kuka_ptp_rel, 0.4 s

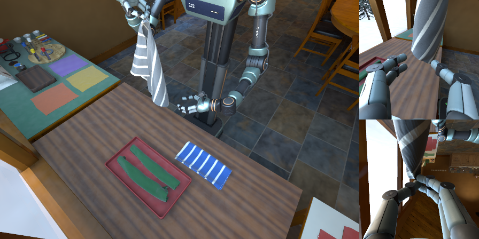R joints 33 12 124 80 -96 -117, 473 -57 1428, 22 92 -33, -98 20 -9, 0, tips 0 -4 143, 12 3 144, -12 5 145. L joints -3 17 87 94 -72 -2, 464 128 1051, 29 -92 -25, -95 -30 0, 49, tips 0 34 146, 12 -33 147, -12 -33 147. Torso joints 931. Base. Camera 981 510 1724, -49 -38 -78, -61 79 0

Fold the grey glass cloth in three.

R: PTP_REL {A1 0.95, A2 -0.19, A3 -0.87, A4 0.86, A5 -1.09, A6 -15.49}
R: SET_index({index_x 0.0, index_y -1.0, index_z 0.2})
L: GRIP(49.6)
